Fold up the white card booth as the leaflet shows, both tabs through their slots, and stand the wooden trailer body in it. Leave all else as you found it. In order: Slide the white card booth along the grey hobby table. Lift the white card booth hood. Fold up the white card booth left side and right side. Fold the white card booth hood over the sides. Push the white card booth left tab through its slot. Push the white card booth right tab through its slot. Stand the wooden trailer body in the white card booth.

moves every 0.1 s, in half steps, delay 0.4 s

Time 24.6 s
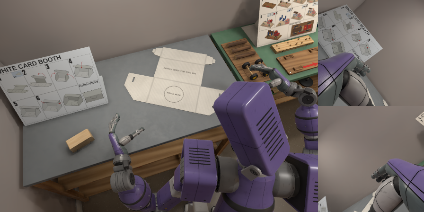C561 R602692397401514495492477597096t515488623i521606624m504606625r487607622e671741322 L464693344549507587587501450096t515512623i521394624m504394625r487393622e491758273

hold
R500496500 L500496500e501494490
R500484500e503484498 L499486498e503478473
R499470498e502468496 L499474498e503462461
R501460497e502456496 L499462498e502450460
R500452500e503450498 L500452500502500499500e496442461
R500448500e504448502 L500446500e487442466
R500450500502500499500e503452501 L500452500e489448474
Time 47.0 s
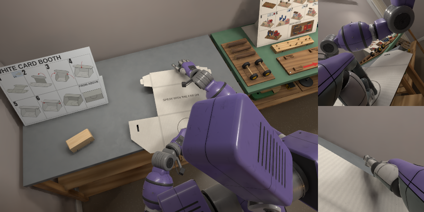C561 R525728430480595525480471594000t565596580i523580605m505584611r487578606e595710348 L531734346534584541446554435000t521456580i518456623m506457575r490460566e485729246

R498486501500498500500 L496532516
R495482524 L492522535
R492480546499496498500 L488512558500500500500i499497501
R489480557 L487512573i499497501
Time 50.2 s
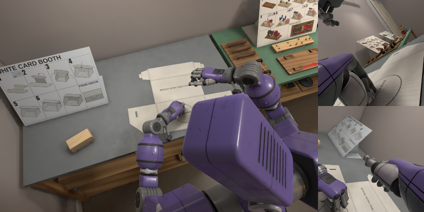C561 R538691390472596503422476558000t565596580i523580605m505584611r487578606e618701353 L524737381540581542444558441000t521456580i517451624m506457575r490460566e484725276

R471506589504536502500 Li501511495
R476474581503528501500
R482450564503518501500 Li502511495
R491464536
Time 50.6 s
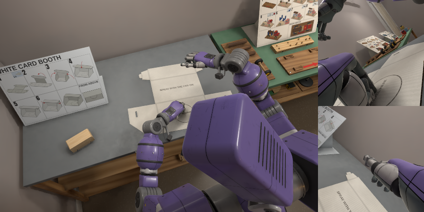C561 R532691411474596509439476576000t565596580i523580605m505584611r487578606e607698358 L523737381540581542444558441000t521456580i518451625m506457575r490460566e484725276

R497490511 Li502510496
hold
hold
Li502511495
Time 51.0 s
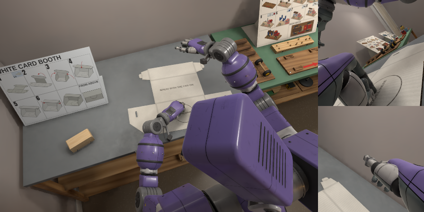C561 R527685427475596515454475585000t565596580i523580605m505584611r487578606e598690362 L523737381540581542444558441000t521456580i517452624m506457575r490460566e484725276

Li502512495
R501500502
hold
Li500513494
Li500515493
Li500513494
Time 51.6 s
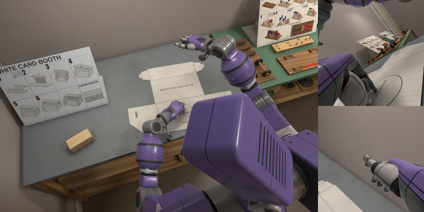C561 R527685427475596515454474585000t565596580i523580605m505584611r487578606e598690362 L523737381540581543444559441000t521456580i520452625m506457575r490460566e484725277

Li502514494
Rt499501500i500505502m500501501 Li502513494
Rt497503498i501522508m500513506r500506503 Li502511494
Rt494505497i502542506m500539507r499525509 Li503511494
Rt495506496i503551492m500558495r497546505 Li503512494
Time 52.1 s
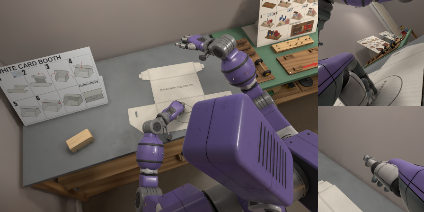C561 R528685427475596515454474585000t565596580i523580605m505584611r487578606e598690362 L523737381540581543444559441000t521456580i519454624m506457575r490460566e484725277

Rt496504497i502536487m500549487r496554490 Li502510495
Rt495503498i501518488r497536486 Li502508496
Ri500507494m500508493r499518487 Li501508496
Rt498499502i498498503m500499500r500505495
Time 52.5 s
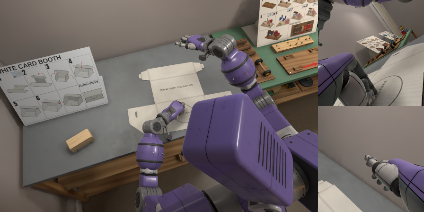C561 R528685427475596515454474585000t561599578i525614614m504612620r486595614e598690362 L524737381540581542444558441000t521456580i518455623m506457575r490460566e484725277

Rt501490507i492472521m499469517r501489509 Li501511495
R499502503t497476512i491439529m499423514r503446521 Li503513494
Rt485464510i494422520m501403476r506408496
Rt472456500i498440505m503430456r506416456 Li503512494
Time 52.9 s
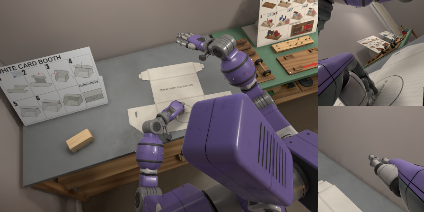C561 R527685427475596515454474585028t555603575i526642599m504650606r483642600e598690362 L523737381540581542444559441000t521456580i517455623m506457575r490460566e484725276

Rt474464495i500467497m502472461 Li503511495
Ri500489498r501490472
Rt491490497i500496499m500498493r501499493
Rt496496498i500496499m500500495r500500495 Li502509495
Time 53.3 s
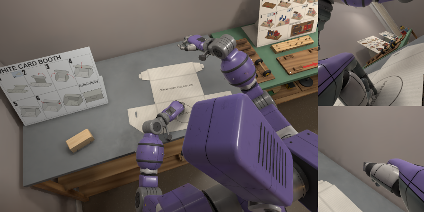C561 R528685428475596515454474585000t545575588i517572629m505556605r488564612e598690362 L523737381540581542444559441000t521456580i518456623m506457575r490460566e484725277

Rt501502501i499505501m500500499 Li502508496
Rt516516507i499536503m499502518r500500508 Li502509496
Rt527531507i502568492m498536547r498514538
Rt530541499i505578474m498589538r495559552 Li498510495
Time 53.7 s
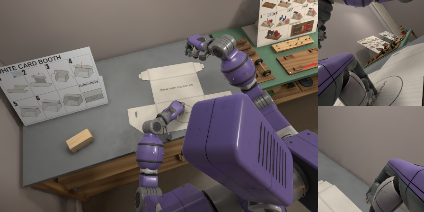C561 R527685428475596515454474585000t523546582i517552626m506543577r490540570e598690362 L523737381540581542444559441000t521456580i518456623m506457575r490460566e484725277

Rt520542487i507557469m499604504r493601521
Rt507531484i509528477r495586494 Li498508495
Rt499516487m501526483r498544480 Li499508496
Rt496505495i504501498 Li499510495
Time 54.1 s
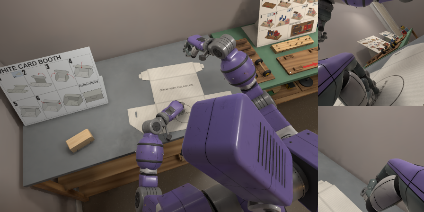C561 R527685428475596515454474585000t543566591i517602625m505560613r489544594e598690362 L523737381540581543444559441000t521456580i522456624m506457575r490460566e483725277

Rt500499501i500480511m500488509r501496503 Li497510495
Rt505496504i498456511m500462515r502475512
Rt507493505i497449504m500444508r503453510
Ri498464493m500452498r503450499
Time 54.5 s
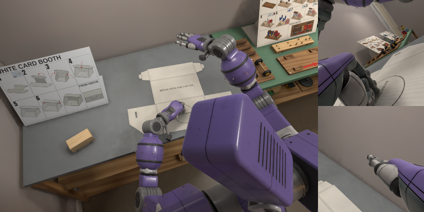C561 R527685428475596515454474585027t557603574i526641601m504650605r483640603e598690362 L523737381540581543445559441000t521456580i524457623m506457575r490460566e483725277

Rt503496502i499484494r502465491
Rt502498501i500494496m500491496 Li502507497
Ri500497498m500496497
Li502506497
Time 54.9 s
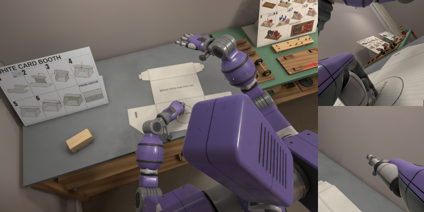C561 R528685427475596515454474585000t562598578i524591611m504602619r485602615e598690362 L524737381541581542444559441000t521456580i518459622m506457575r490460566e484725276

L498502501i501506497
L498484501i501506497
R494530510502506499500 L502478487499500503500i500504497
R489568520503514498500 L508486465499500503500i497500500
